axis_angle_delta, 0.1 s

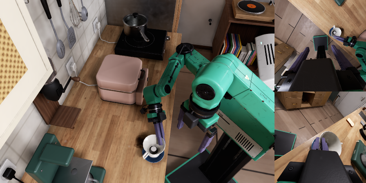R 348 -169 82, 27 76 -59, 92 -3 39, 8. L 390 -24 402, 0 0 -100, 0 -100 0, 80. Camera 684 138 949, -36 -54 -76, -84 55 0

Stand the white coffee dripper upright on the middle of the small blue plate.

right position: -0.2 0.1 -1.2; rotation: 0.27 -0.96 -0.06 0.7; gripper: 0.0
left position: 0.0 0.0 0.0
